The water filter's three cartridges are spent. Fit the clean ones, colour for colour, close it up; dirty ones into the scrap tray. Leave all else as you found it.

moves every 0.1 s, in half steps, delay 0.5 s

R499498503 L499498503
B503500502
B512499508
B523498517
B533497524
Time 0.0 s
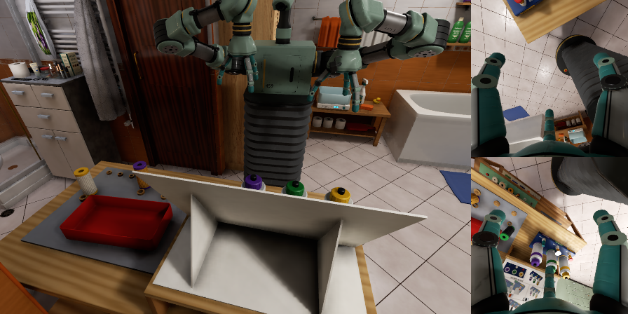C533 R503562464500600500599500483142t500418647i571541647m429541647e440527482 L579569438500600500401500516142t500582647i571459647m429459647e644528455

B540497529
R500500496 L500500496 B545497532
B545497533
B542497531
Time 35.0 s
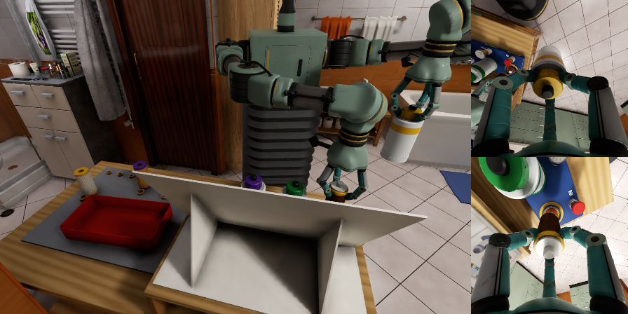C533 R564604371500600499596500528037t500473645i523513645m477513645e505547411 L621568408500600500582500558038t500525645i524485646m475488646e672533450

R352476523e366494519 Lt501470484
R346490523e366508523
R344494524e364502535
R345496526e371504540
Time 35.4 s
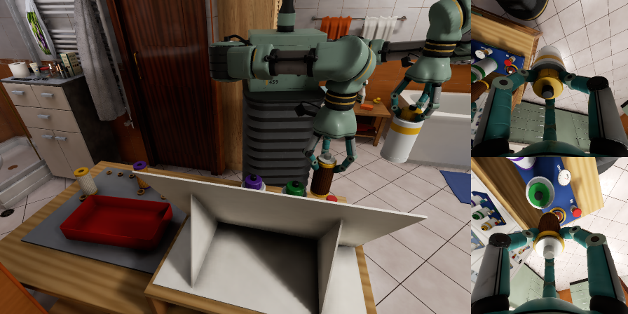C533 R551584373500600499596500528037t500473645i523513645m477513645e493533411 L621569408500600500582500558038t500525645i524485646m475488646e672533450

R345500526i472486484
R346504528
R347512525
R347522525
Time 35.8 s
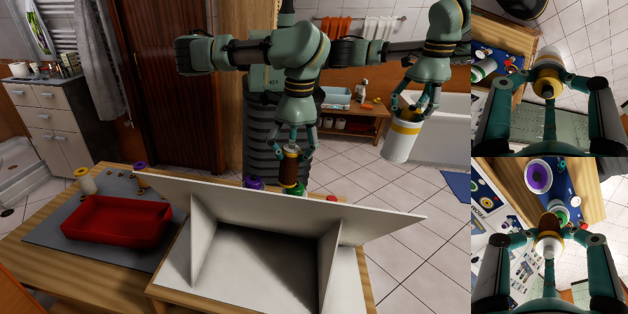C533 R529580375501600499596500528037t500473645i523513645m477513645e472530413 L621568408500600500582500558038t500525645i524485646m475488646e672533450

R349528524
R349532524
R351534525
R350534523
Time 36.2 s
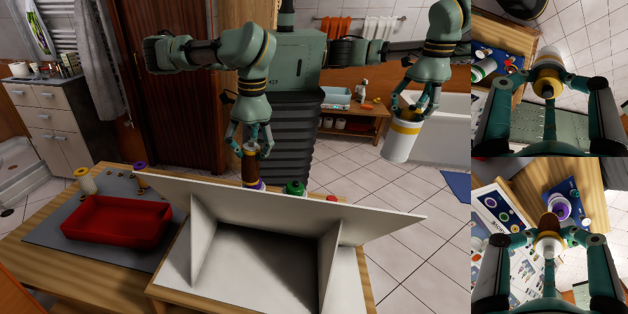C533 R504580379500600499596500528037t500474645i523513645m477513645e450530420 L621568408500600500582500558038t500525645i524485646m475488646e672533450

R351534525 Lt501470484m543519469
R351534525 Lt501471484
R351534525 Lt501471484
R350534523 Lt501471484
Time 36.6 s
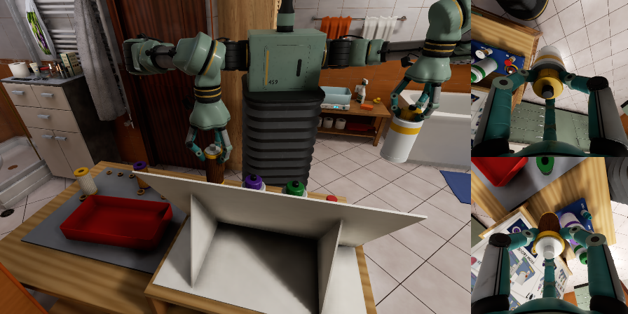C533 R480585381501600500596500528037t500474645i523513645m477513645e433533431 L620568408500600500582500558038t500525645i524485646m475488646e672533450

R350534523 Lt501471484
R352534523 Lt501471485
R353534524 Lt501471485
R353534524 Lt501471485
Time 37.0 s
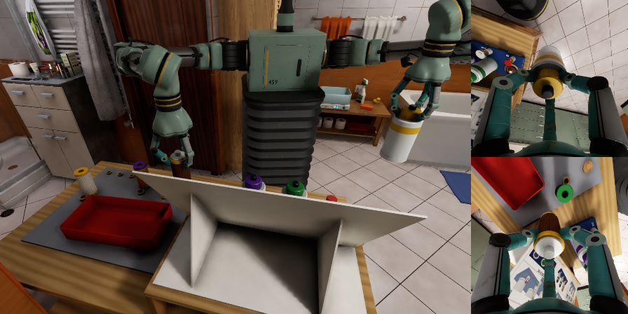C533 R457591384501600500596499528037t500474645i523513645m477513645e420537443 L620568408500600500582500558038t500525645i524485646m475487646e672533450

R351534525 Lt501471485
R351534525 Lt501471484
R351534525 Lt501471485
R355532524 Lt501471485
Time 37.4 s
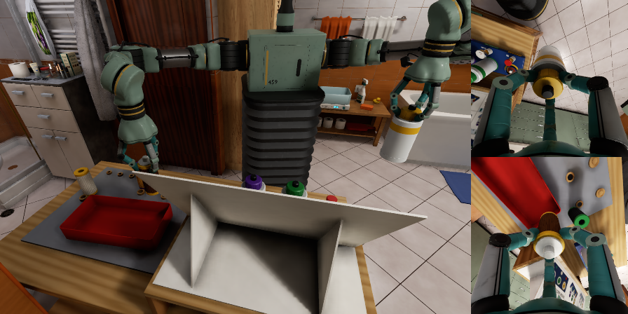C533 R433597387501600500596499528037t500474645i523513645m477513645e412540454 L620568408500600500582500558038t500525645i524485646m475487646e672533450

R363530522 Lt501471485
R377526520 Lt501471485
R405520518 Lt501471485
R434512514 Lt501471485
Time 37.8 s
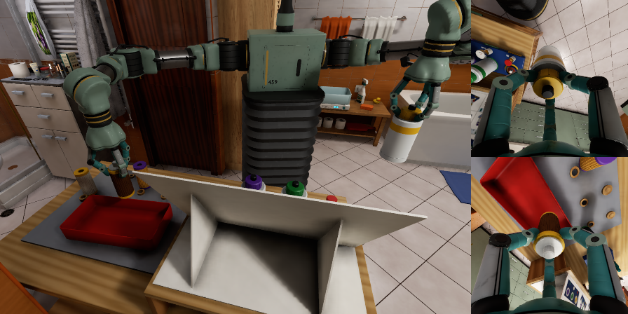C533 R409603390501600500596499528037t500474645i523513645m477513645e408543461 L620568408500600500582500558038t500525645i524485646m475487646e672533450

R463504510 L503496503t501471485
Lt501471485
R495496502 Lt501471485
Lt501471485
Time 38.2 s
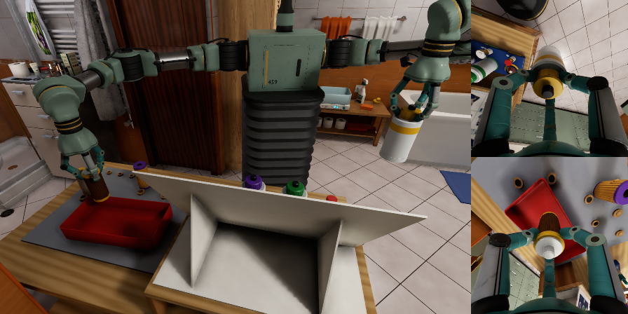C533 R387609393501600500596499528037t500474645i523513645m477513645e408545461 L620568408500600500582500558038t500525645i524486646m475488646e672533450

Lt501471485
Lt501471485i456522463
Lt501471485m543518469
Lt501471485
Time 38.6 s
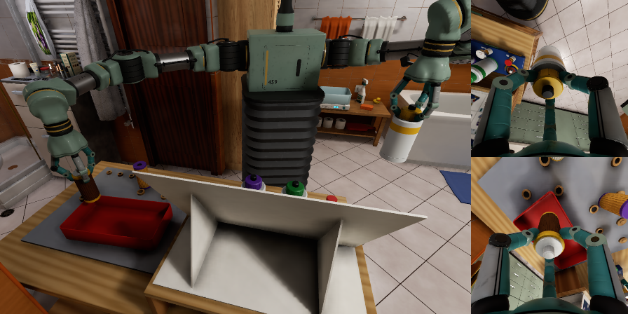C533 R381610394501600500596499528037t500474645i523513645m477513645e409546459 L620568408500600500582500557038t500525645i524486646m475488646e672533450

Lt501471485
Lt501471485
R506494504i471486484m529485483 Lt501471485
R508494503 Lt501471485
R508494503 Lt501471485
Lt501471485
Lt501471485
Lt501471485
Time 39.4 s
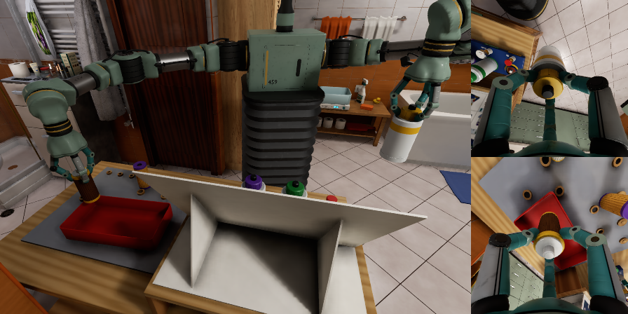C533 R380610394500600500596500528037t500474645i523513645m477513645e409546459 L620568408500600500582500558038t500525645i524485646m475487646e672533450

Lt501471485
Lt501471485
Lt501472485
R503502503 Lt501472485
R503514503 Lt501472485
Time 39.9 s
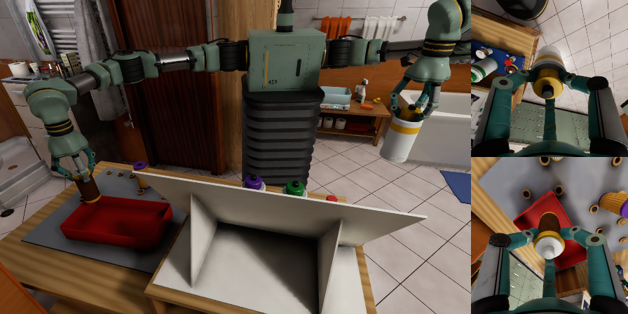C533 R381610394500600500596500528037t500474645i523514645m477514645e409546459 L620568408500600500582500558038t500525645i524485646m475487646e672533450

R503538503 Lt501472485
R503560501 Lt501472485
R503576501 Lt501472485
R503580503 Lt502472485
R503568503 Lt502472485
R503550503 Lt502472485
R502534504 Lt502472486
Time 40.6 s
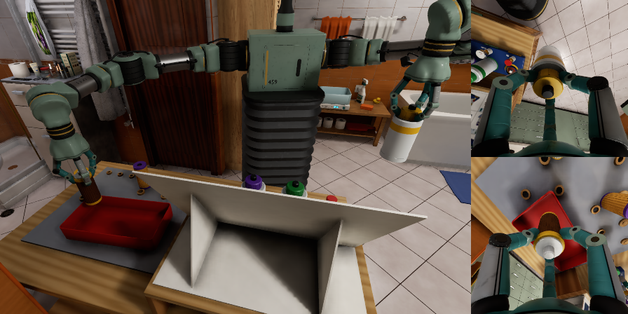C533 R381614394500600500596500528037t500474645i523514645m477514645e409547459 L620568408500600500582500558038t500525645i524486646m475487646e672533450

R503524503t500516494i476489489m524487488 Lt502472486
R502514504t500506498i490495497m510495497 Lt502472486
R503506503t500499500i501500500m499500500 Lt502472486
Rt500498500i501501500m498501500 Lt502472486
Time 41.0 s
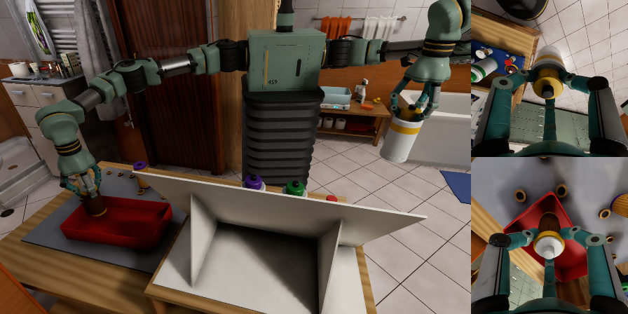C533 R381627394500600500596499528037t500474645i523514645m477514645e410553457 L620568408500600500582500558038t500525645i524486646m475487646e672533450

Rt500497500i502502500m498501500 Lt502472486
Rt500497500i503502500m497502500 Lt502472486
Rt500495500i505503500m496503500 Lt502472486
R502496504t500496501 Lt502472486i455522463
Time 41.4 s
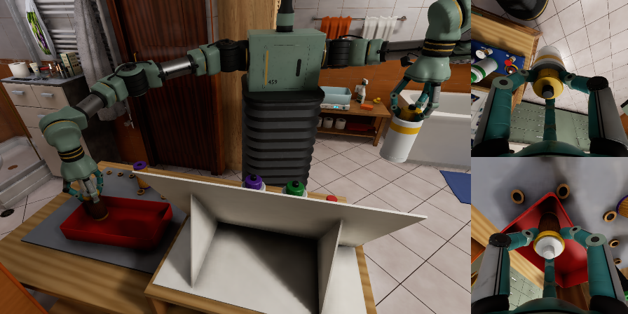C533 R381631394500600500596500528038t500473645i524514646m476514646e411556456 L620568408500600500582500558038t500525645i524486646m475487646e672533450

Rt500497501m497502501 Lt502472486
Rt500498501i502501501 Lt502472486
Lt502472486
R502492504 Lt502472486
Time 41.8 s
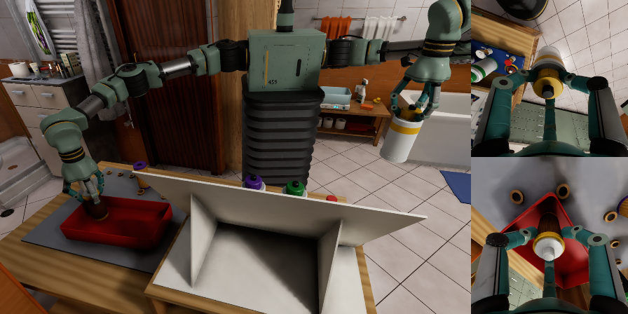C533 R381632393500600500596500528045t500469646i526516646m473515646e411556456 L620568408500600500582500558038t500525645i524486646m475487646e672533450

R502486504 Lt502472486m543518470
R502472504 Lt502472486
R502456504501500502500 Lt502472486
R503446501t500505500i495497500m504497500 Lt502472486
R503450501 Lt502472486
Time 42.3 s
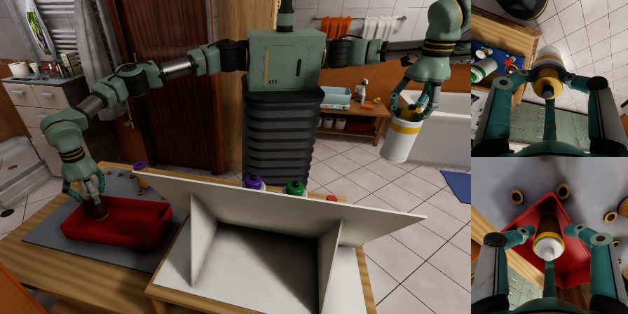C533 R381631394500600500596500528054t500465647i531518647m470518647e411556456 L620568408500600500582500558038t500525645i524486646m475487646e672533450

R503462501t500505500i495497500m505497500 Lt502472486
Rt500505500i495497500m505497500 Lt502472486i456522463m543517470
Rt500505500i495497500m505497500 Lt502473486
R502494504t500505500i495497500m505497500 Lt502473486
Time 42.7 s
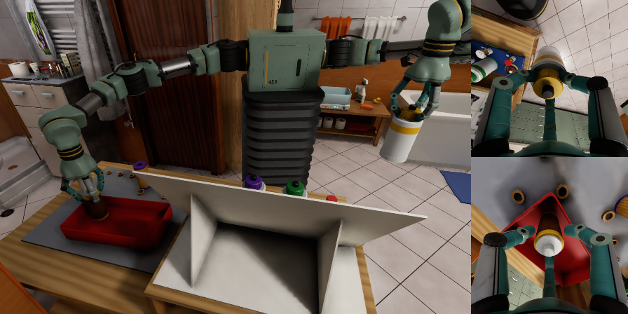C533 R381628394500600500596500528055t500465647i531518647m470518647e410555457 L620568408500600500582500558038t500525645i524485646m475487646e672533450

Rt500505500i495497500m505497500 Lt502473486
Rt500505500i495497500m505497500 Lt502472486
R503498503t500505500i495497500m505497500 Lt502472486
R503502503t500505500i495497500m505497500 Lt502472486
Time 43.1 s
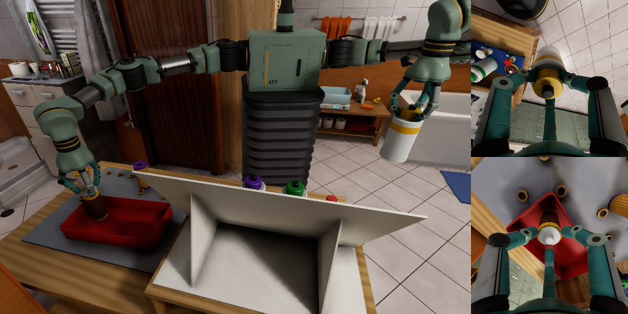C533 R381622393500600500596500528043t500471647i525515647m474515647e410552458 L620568408500600500582500558038t500525646i524485646m475487646e672533450

R503506503t500505500i495497500m505497500 Lt502472486
Rt500505500i495497500m505497500 Lt502473486
Rt500505500i495497500m505497500 Lt502473486
Rt500505500i495497500m505497500 Lt502473486
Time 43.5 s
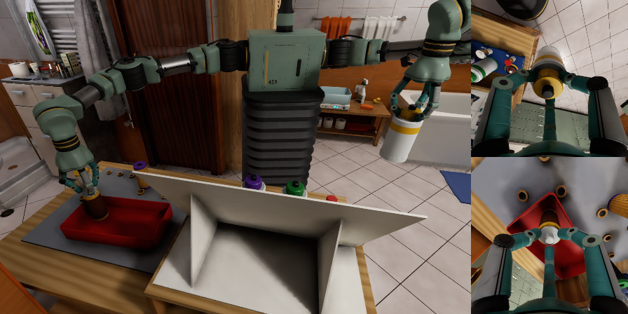C533 R381622394500600500596500528030t500477647i520512647m480511647e410552458 L620568408500600500582500558038t500525645i524486646m475487646e672533450

Rt500501500i495497500m501500500 Lt502473486
Rt500505497i493496496m507496496 Lt502473486
Rt500511494i486492491m515492491 Lt502473486
Rt500517490i480488485m522488485 Lt502473486
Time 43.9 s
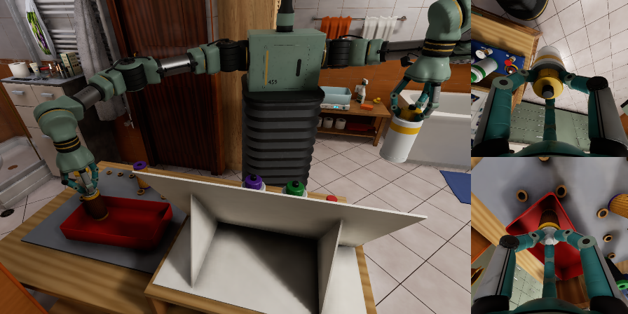C533 R381623394500600500596500528017t500483647i514508647m486508647e410552458 L620568408500600500582500558038t500525646i524486646m475487646e672533450

R501494502 Lt502473486
R502482504t500516492i481489487m520489487 Lt502473486
R499460507 Lt502473486
R490434518 Lt502473486
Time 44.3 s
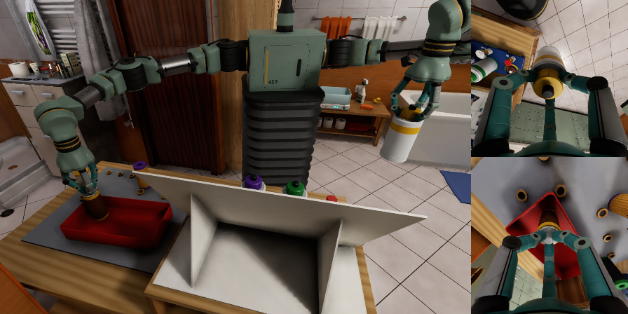C533 R381623394500600500596500528012t500485647i511506647m487507647e410552458 L620568408500600500582500558038t500525645i524486646m475487646e672533450

R473426538 Lt502473486
R451440570 Lt502473486
R432460597 Lt502473486
R417478614 Lt502473486
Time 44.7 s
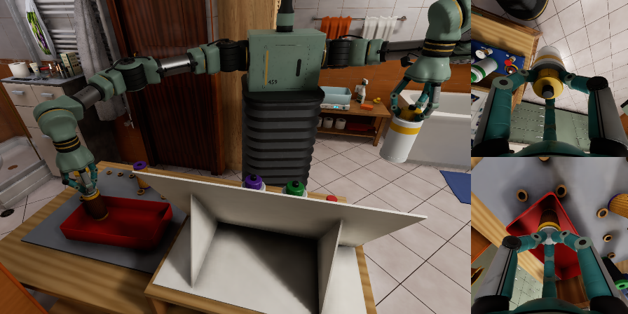C533 R381622394500600500596500528010t500486646i510506646m488506646e410552458 L620568408500600500582500558038t500525645i524486646m475487646e672533450

R416484615 Lt502473486
R419488609 Lt502473486
R434490591 Lt502473486
R452490570 Lt502473486
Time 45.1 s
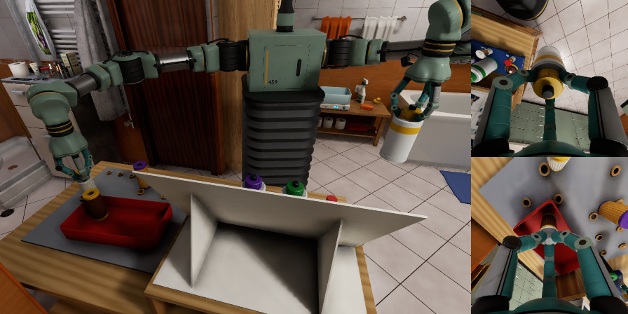C533 R376612400499600500596501528010t500486646i510506646m488506646e407548462 L620568408500600500582500558038t500525645i524486646m475487646e672533450

R470492546 Lt502473486
R484494527 Lt502473486
Lt502473486
Lt502473486
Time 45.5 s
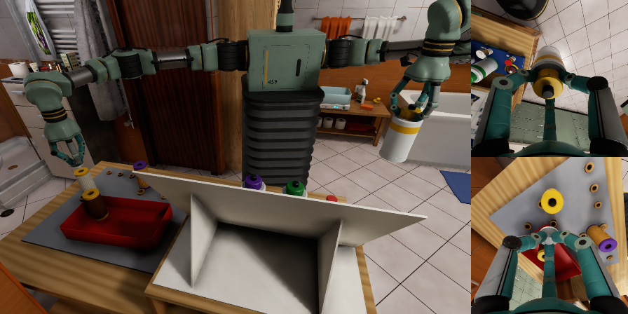C533 R362610417500600500596500528010t500486646i510506646m488506646e402547475 L620568408500600500582500558038t500525645i524486646m475487646e672533450

Lt502473486
Lt502473486
Lt502473486
Lt502473486
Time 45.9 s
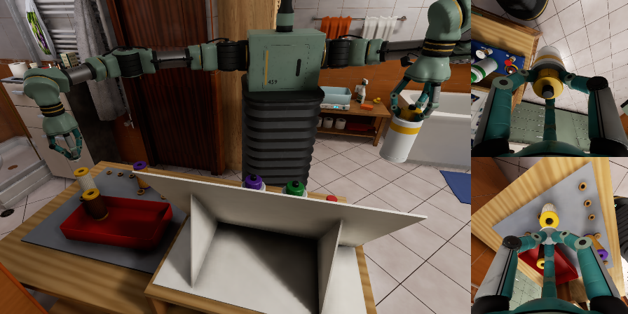C533 R357610424500600500596500528010t500486646i510506646m488506646e401547479 L620568408500600500582500558038t500525645i524486646m475487646e672533450

Lt502473486
R503500503 Lt502473486
R503508503 Lt502473486
R502524504 Lt502473486
R502542504 Lt502473486
R502552504 Lt502473486
R502548504 Lt502473486
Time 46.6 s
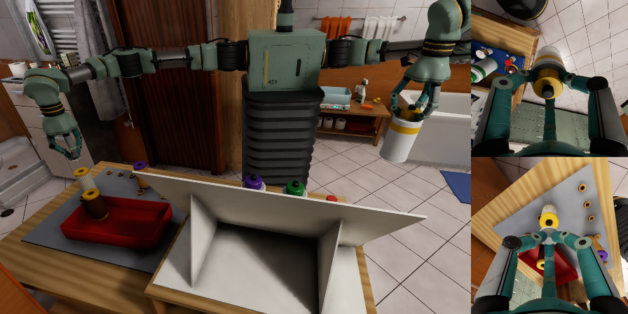C533 R357610424500600500596500528010t500486646i510506646m488506646e401547479 L620568408500600500582500558038t500525645i524486646m475487646e672533450

R502540504 Lt502473486i455522462
R503530503 Lt502473486
R503524503 Lt502473486
R503518503498500501500 Lt502473486
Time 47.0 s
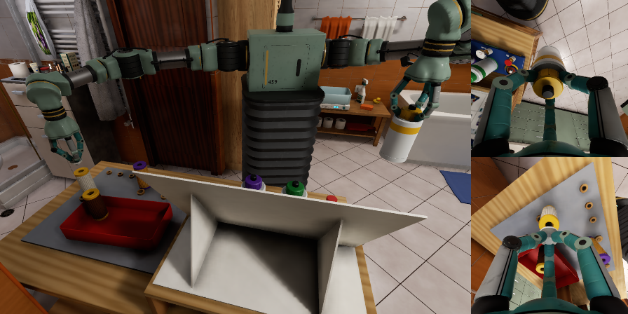C533 R357614424500600500596500528010t500486646i510506646m488506646e401548479 L620568408500600500582500558038t500525645i524486646m475487646e672533450

R503512503t500509496i489494494m511493494 Lt502473486
Rt500501500i499499500m501499500 Lt502473486
R502498504t500499500i501501500m499501500 Lt502473486
R503492501t500498500i502501500m498501500 Lt502473486
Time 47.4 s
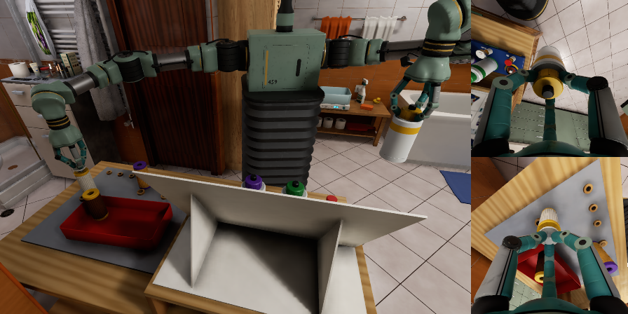C533 R356621425500600500596500528010t500486646i510506646m488506646e401550478 L620568408500600500582500558038t500525645i524485646m475487646e672533450

R503492501t500497499i503502499m497502499 Lt502473486
R503492501t500493499i507504499m494504499 Lt502473486
Rt500485500i514508500m487508500 Lt502473486
Lt502473486
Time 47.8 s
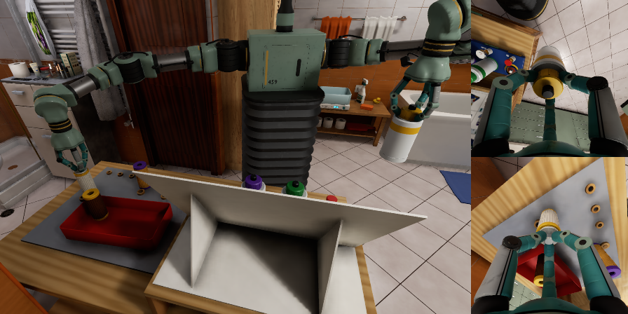C533 R357624425500600500596500528012t500485647i511507647m487507647e401551478 L620568408500600500582500558038t500525645i524485646m475487646e672533450

Lt502473486
Rm497502500 Lt502473486
Lt502473486
Rt500497500i504502500m497502500 Lt502473486
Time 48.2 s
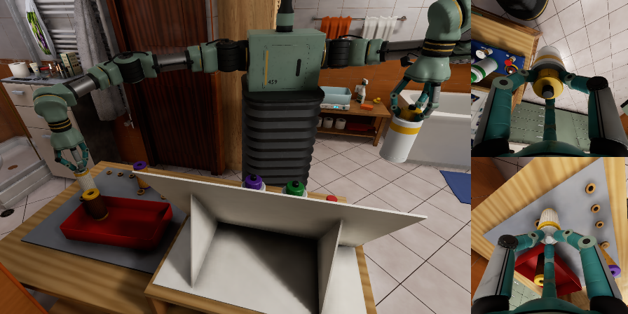C533 R357623424500600500596501528022t500480646i515509646m483509646e401551478 L620568408500600500582500558038t500525645i524485646m475487646e672533450

Lt502473486m543516470
Lt502473486
Lt502473486
R503498503t500497500i502501500m498501500 Lt502473486
R503504503m498501500 Lt502473486
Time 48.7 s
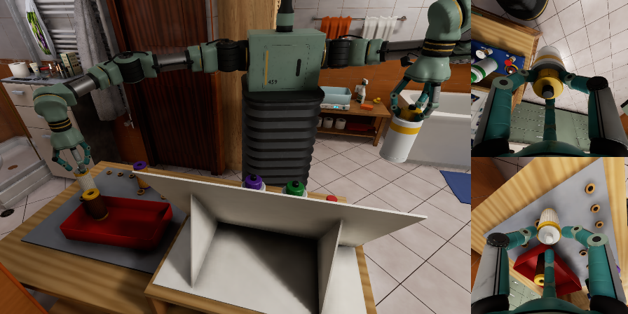C533 R357623425500600500596501528046t500469647i526516647m473515647e401551478 L620568408500600500582500558038t500525645i524485646m475487646e672533450

R501516502t500498500 Lt502473486
R501528502 Lt502473486
R501534502499500498500 Lt502473486
R501532502 Lt502473486
R501524502t500508500i493496500m507496500 Lt502473486
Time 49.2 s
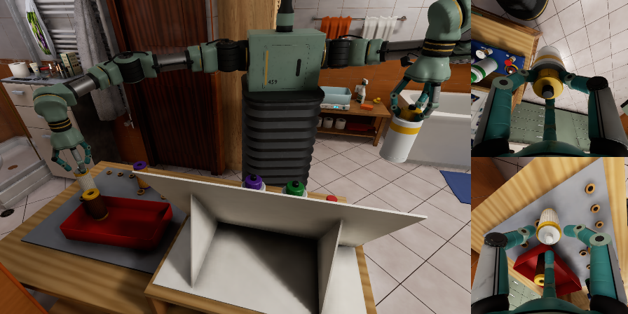C533 R357623425500600500596501528053t500466647i530517647m470517647e401551478 L620568408500600500582500558038t500525645i524485646m475487646e672533450

R503516501500500500500t500503499i497498499m503498499 Lt502473486
R503510503t500510497i487492496m513493496 Lt502473486
Rt500505500i496497500m505498500 Lt502473486
Rt500503501 Lt502473486
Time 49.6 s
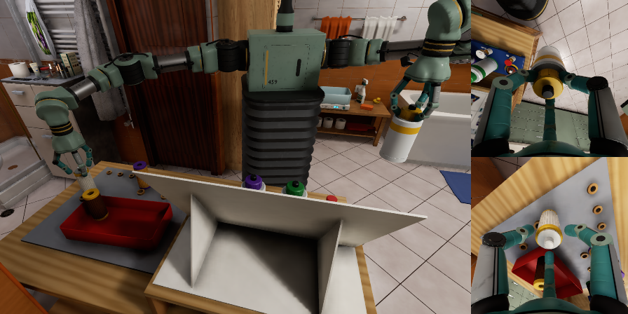C533 R357627424500600500596500528056t500464647i531518647m469518647e402552477 L620568408500600500582500558038t500525645i524485646m475487646e672533450

Rt500502500i495497499m505497499 Lt502473486
Rt500512495i482490492m517490492 Lt502473486
Rt500520490i473485484m526485484 Lt502473486
R501492502t500521490i473485484m527485484 Lt502473486
